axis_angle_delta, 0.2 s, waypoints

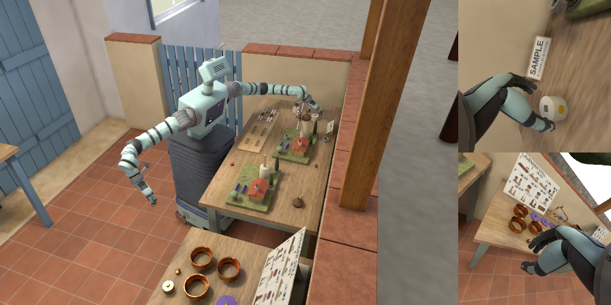R 280 -708 166, 3 6 -100, 96 -27 1, 27, tips 13 19 104, 20 59 105, 5 59 105. L 549 593 64, 0 39 -92, -100 0 0, 68, tips 13 1 105, 20 -80 105, 5 -80 105. Base. Camera 1211 -1339 1231, -47 64 -60, 82 57 -4

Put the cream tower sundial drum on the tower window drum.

right position: 0.0 0.0 0.0; gripper: 2.7; thumb: 0.0 0.0 0.0; index: 0.0 0.0 0.0; middle: 0.0 0.0 0.0
left position: 0.0 0.6 -1.2; gripper: 6.7; thumb: 0.0 -0.1 0.0; index: 0.0 0.1 0.0; middle: 0.0 0.1 0.0
